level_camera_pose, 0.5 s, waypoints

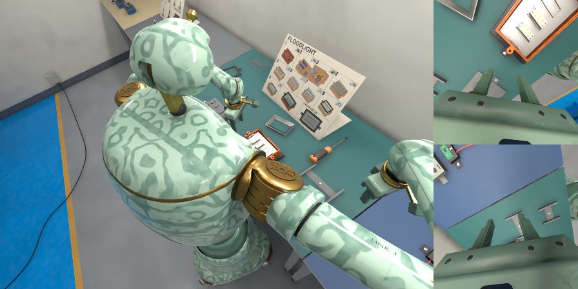R 339 665 240, 0 100 1, -96 0 -28, 52. L -39 758 643, 1 100 0, -48 1 -88, 52. Base. Camera 855, -14 81 57, 98 18 0
R585666310500600501404500472052 L490689411501600500452501412052 B500500500

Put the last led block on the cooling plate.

L464689438500600501511501401052
